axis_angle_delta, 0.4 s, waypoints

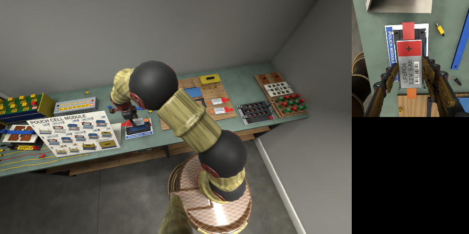R 444 428 122, 0 0 -100, 99 12 0, 54. Camera 40 192 942, 45 -5 -89, -9 -100 0

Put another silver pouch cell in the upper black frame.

position: -0.1 0.0 -1.6; rotation: -0.97 -0.05 -0.26 0.1; gripper: 5.0
